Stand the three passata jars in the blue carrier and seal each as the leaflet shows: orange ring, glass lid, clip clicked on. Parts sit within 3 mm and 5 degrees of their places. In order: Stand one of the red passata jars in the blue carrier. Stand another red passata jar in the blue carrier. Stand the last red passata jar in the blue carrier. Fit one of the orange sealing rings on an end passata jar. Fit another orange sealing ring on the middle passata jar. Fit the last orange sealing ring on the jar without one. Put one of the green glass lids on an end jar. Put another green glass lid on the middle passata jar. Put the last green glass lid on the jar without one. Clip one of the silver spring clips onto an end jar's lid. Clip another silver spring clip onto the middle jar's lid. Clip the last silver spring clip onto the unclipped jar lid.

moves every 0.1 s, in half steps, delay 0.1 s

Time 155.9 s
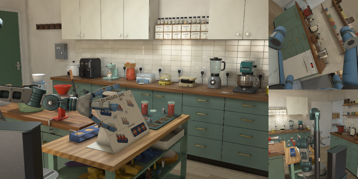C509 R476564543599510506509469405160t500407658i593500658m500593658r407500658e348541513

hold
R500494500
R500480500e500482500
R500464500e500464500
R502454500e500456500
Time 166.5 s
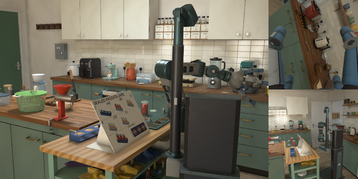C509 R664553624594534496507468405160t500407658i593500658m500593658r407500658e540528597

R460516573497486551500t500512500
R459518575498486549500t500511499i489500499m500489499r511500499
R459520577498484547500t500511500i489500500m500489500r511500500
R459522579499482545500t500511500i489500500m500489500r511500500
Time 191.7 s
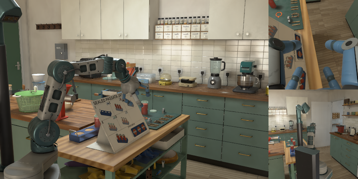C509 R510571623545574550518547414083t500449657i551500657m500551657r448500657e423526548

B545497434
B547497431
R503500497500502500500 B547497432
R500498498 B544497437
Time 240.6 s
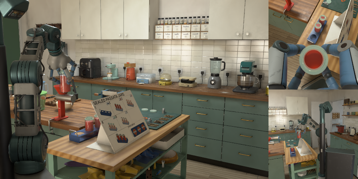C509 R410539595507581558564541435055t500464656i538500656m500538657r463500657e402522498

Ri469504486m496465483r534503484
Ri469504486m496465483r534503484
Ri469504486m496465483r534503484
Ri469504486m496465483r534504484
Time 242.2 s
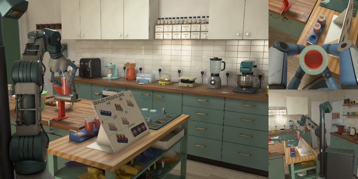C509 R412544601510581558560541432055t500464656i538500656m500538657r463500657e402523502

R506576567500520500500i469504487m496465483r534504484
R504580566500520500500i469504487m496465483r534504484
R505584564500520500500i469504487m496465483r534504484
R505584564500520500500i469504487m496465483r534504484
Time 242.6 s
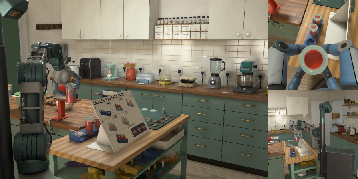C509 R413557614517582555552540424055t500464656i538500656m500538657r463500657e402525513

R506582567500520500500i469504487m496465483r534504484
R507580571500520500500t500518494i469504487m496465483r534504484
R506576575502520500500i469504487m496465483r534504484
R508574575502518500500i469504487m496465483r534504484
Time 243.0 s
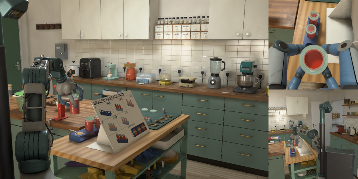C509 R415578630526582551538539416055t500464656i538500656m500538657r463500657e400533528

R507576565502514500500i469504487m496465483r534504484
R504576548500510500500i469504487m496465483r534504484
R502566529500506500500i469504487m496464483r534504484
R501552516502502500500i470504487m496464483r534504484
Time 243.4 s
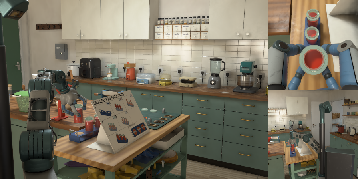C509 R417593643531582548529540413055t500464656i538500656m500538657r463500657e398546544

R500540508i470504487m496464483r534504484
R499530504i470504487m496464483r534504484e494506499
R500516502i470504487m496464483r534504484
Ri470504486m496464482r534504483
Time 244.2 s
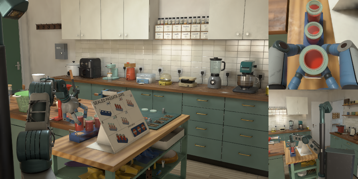C509 R417606647531582547527540413055t500464656i538500656m500538657r463500657e398549546

R500512498i470504486m496464482r534504483
R500526498498500502500i470504486m496464482r534504483
R500536498i470504486m496464482r534504483
R502538498i470504487m495464483r535504484
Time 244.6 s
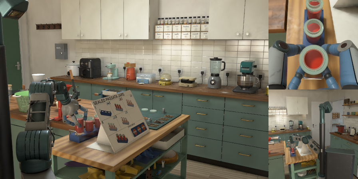C509 R417610646531583547527539412055t500464656i538500656m500538657r463500657e398550546

R498534500i470504487m495464483r535504484
R498524498i470504487m495464482r535504483
R500516498i470504487m495464482r535504483
R500506498i470504487m495464482r535504483
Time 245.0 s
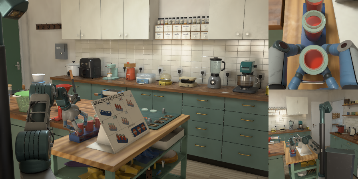C509 R417617646531583547527539412055t500464656i538500656m500538657r464500657e398551547

Ri470504487m495464482r535504483
Ri470504487m495464482r535504483
Ri470504487m495464482r535504483
R500500500t500515495i475503490m497470487r528503487
Rt500506498i490501497m498488496r511501496
Rt500499500i501500500m500501500r499500500
Rt500497500i503500500m500503500r497500500
Rt500495500i504500500m500505500r495500500
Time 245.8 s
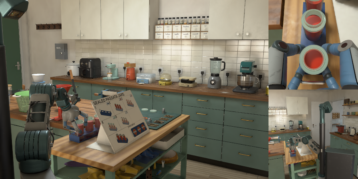C509 R417618646531583547527539412057t500462656i539500656m500539657r462500657e398551547

Rt500492500i507500500m500507500r491500500
Rt500493501i507500501m500507501
Ri504500501m500504501
hold
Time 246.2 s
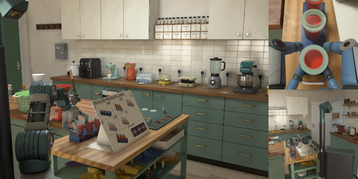C509 R417618646531583547527539412073t500454657i546500657m500546657r454500657e398551547

hold
R500480498
R501460494
R504446472500498498500r501500500
R507440448499494494500t500505500i495500500m500494499r505500500
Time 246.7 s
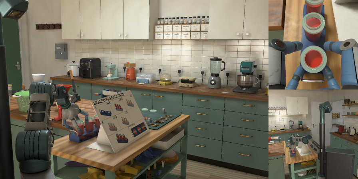C509 R417615646531583547527539412075t500453657i547500657m500547658r453500657e398549546

R510438422497482485500r509500500
R516442405493472474500t500505500i495500500m500494500r504500501
R520446398489466467500t500505500i495500500m500495500r504500500
R522450398485462464500t500501500i498500500m500499500r501500500
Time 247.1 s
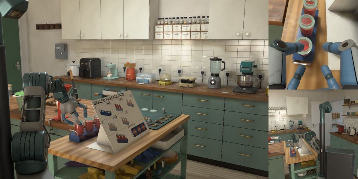C509 R419603634533581549538536415066t500457657i543500657m500543657r458500657e398535530

R527458402483460464500t500506498i490500497m500490497r511500497
R531462402480458461500t500502500i498500500m500498500r503500500
R533468405476454460500t500507499i490500498m500490498r509500498
R536474409472454459500t500498501i502500501m500502501r498500501e524480417
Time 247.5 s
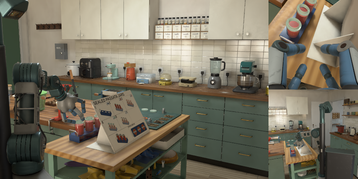C509 R424592610539576552572510431053t500463656i536500656m500535656r465500656e398525508

R547480416470452459500t500499501i502500501m500503501
R557484424468450460500t500497501
R568492439467450462500
R583500456471450465500
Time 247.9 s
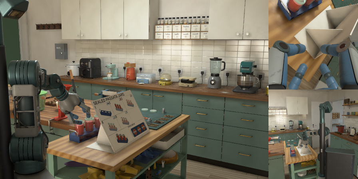C509 R433587591543574552589474463056t500462657i537500657m500537657r464500657e403522490

R598508480475450472500
R604514500480454477500
R608520519485458483500
R610524532490462488500
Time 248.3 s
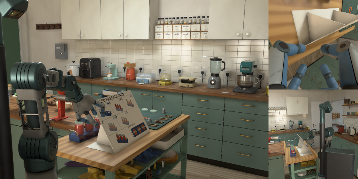C509 R453588586540575553587451503057t500462657i537500657m500538657r463500657e411523484

R610528540494468491500
R605530543497472493500
R592532540499476496500
R577532531501480496500
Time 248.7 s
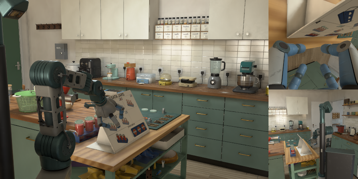C509 R476594594532575558579445528057t500462657i538500657m500538657r463500657e425522495

R553528520502488498500
R530522511502494500500
R513512505
hold
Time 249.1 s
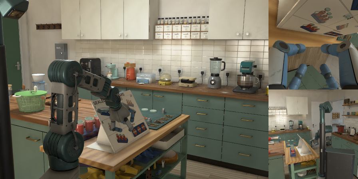C509 R488600598527575560575444535057t500462657i538500657m500538657r463500657e436522502

hold
hold
B503500500
B510500500
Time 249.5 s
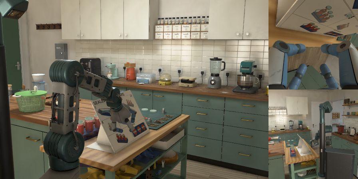C509 R489601598527575561575444535057t500462657i538500657m500538657r463500657e436522503

B521500500
R504502501 B532500500
B542500501
B550500501
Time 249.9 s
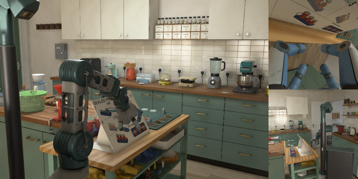C509 R499601602527575561575444535057t500462657i538500657m500538657r463500657e445522506

B556500500
B561500500
B564500500
B565500500
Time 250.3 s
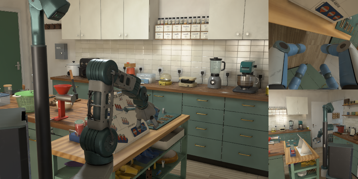C509 R523601612527575561575444535057t500462657i538500657m500538657r463500657e468522515

B563500500
B559500500
B554500500
B547500500
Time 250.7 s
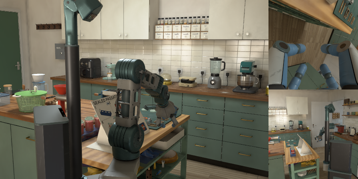C509 R549601622527575561575444535057t500462657i538500657m500538657r463500657e494522525

B538500500
B528500500
B517500500
hold
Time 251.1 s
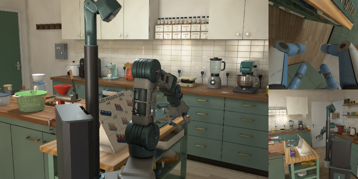C509 R563601627527575561575444535057t500462657i538500657m500538657r463500657e510522531

B504500502
B508500505
B514500509
B519500513
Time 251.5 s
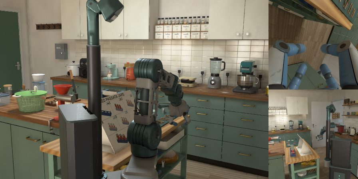C509 R564601629526575561575444536057t500462657i538500657m500538657r463500657e513522533

B525501517
B531501521
B536501523
B540501526
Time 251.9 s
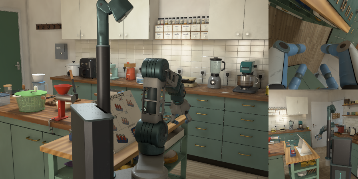C509 R566601636523575562573444539057t500462657i538500657m500538657r463500657e520522538

B545501530
B550502533
B554502535
R498500502 B557502536
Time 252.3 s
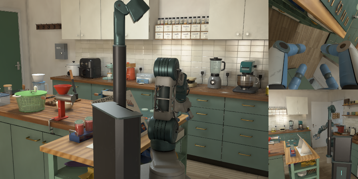C509 R570601651518575564569444546057t500462657i538500657m500538657r463500657e533522549

B560502538
B563503542
B566503543
B568503543
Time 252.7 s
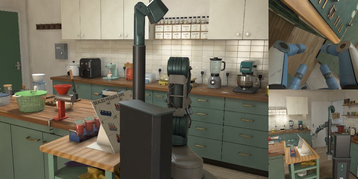C509 R572601674508575566562444555057t500462657i538500657m500538657r463500657e548522565

B570503544
B571503546
B571503546
B572503546
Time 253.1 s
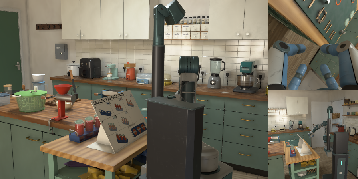C509 R573601698499575567553444563057t500462657i538500657m500538657r463500657e564522586

B572503546
B571503546
B570503546
B568503545
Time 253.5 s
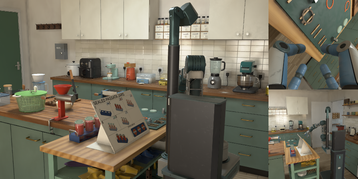C509 R569601721489575566544444571057t500462657i538500657m500538657r463500657e577522610

B566503543
B564503541
B562503539
B559503537
